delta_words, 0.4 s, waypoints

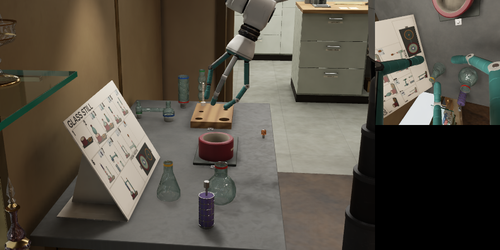R 81 412 1410, -43 89 -11, 65 22 -73, 60, tips 0 -36 200, 31 18 199, -31 18 199. Base. Camera 648, 0 33 95, 100 1 0

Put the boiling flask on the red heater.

R right 6 down 79 near 159 ccw 18 tipleft 1 close 1t500500500i500500500m500500500 B500500500
